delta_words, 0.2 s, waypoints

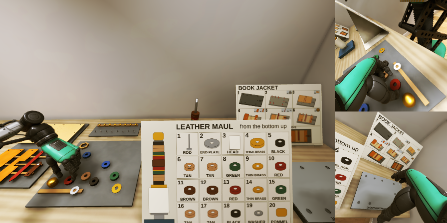R 446 214 191, 0 100 0, 33 0 95, 96, tips 15 -12 123, 21 106 124, 4 106 125, -13 107 122, -28 104 102. L -367 425 289, -4 98 -18, -98 -1 19, 26, tips 15 -18 125, 15 -75 125, 6 -44 74, -10 -40 66, -22 -39 59. Base. Camera 465, 0 49 87, 100 1 0

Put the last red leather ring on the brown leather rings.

R right 0 L left 1 down 3 away 2 open 1t500500500i500500500m500500500r500500499l500500500 B500500500
